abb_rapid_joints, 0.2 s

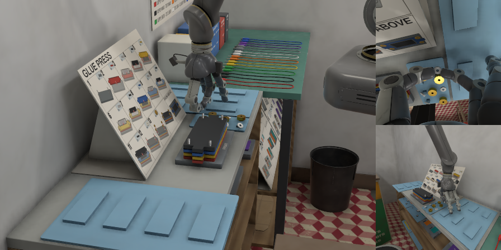R joints 2 46 -6 104 -1 35 64, 592 -65 33, 0 0 -100, 7 -100 0, 10, tips 0 -19 158, 30 106 170, 0 14 160, -30 106 170. Torso joints 853. Base. Camera -162 1225 616, 49 -78 -39, -85 -52 -1
MoveAbsJ [2.2,45.9,-5.9,104.4,-0.6,34.8,63.7], vmax, fine, tool0;
g_MoveTo 10.1;
Set_thumb [0.0,-19.1,158.2];
Set_index [30.3,106.3,170.0];
Set_middle [0.0,14.3,160.1];
Set_ring [-30.3,106.3,169.9];
Set_torso [853.1];
Set_base [0.0,0.0,0.0];

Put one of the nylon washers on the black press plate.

MoveAbsJ [2.1,45.7,-6.0,104.4,-0.7,35.1,63.6], vmax, fine, tool0;
g_MoveTo 0.0;
Set_thumb [0.0,-15.8,156.2];
Set_index [30.3,100.3,174.0];
Set_middle [0.0,8.7,157.5];
Set_ring [-30.3,100.3,173.9];
Set_base [-0.1,0.0,0.0];
